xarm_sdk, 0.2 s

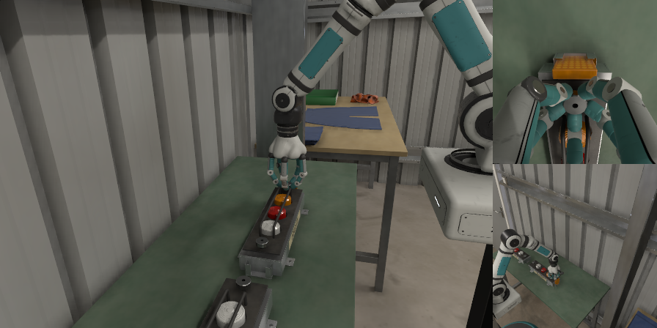R 514 -81 78, 0 0 -100, -59 80 0, 21, tips 0 -18 146, 18 -6 146, 11 15 146, -12 15 147, -17 -6 146. Base. Camera 338 824 490, 29 -89 -35, -95 -30 -4
arm.set_servo_cartesian([513.6, -81.3, 77.6, -179.8, 0.1, -143.5])
arm.set_gripper_position(115)
arm.move_thumb(0.0, -18.3, 146.1)
arm.move_index(18.2, -5.7, 145.8)
arm.move_middle(10.5, 15.4, 146.0)
arm.move_ring(-11.6, 15.4, 146.7)
arm.move_little(-17.1, -6.0, 146.0)
base.move(0.0, 0.0, 0.0)

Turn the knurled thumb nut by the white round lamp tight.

arm.set_servo_cartesian([513.7, -80.7, 72.4, -179.8, 0.1, -143.5])
arm.set_gripper_position(34)
arm.move_thumb(0.0, -8.8, 141.2)
arm.move_index(5.1, 0.9, 137.9)
arm.move_middle(1.0, 3.3, 137.3)
arm.move_ring(-0.6, 3.1, 138.5)
arm.move_little(-2.2, -3.4, 137.4)
base.move(0.1, 0.1, 0.0)
